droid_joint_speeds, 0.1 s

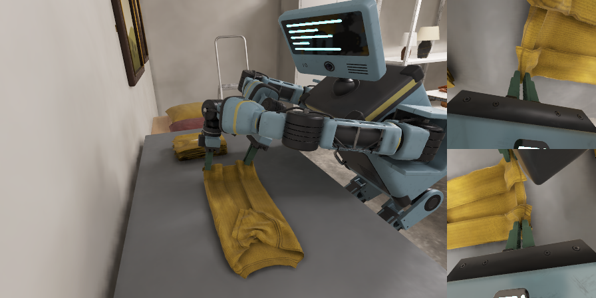R joints 146 18 -99 114 -103 82 97, 508 -17 60, 47 1 -88, 2 -100 -1, 6. L joints 137 -2 -94 54 90 -87 -124, 655 -24 59, 21 3 -98, 1 100 3, 8. Torso joints 251. Base. Camera 730 789 483, -15 -90 -41, -98 19 -6

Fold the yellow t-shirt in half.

[0.03, -0.06, 0.08, -0.08, 0.08, 0.07, -0.04, 0.97, 0.06, 0.04, 0.03, 0.01, 0.03, -0.06, -0.04, 0.93, 0.010, 0.000, 0.000, 0.00]
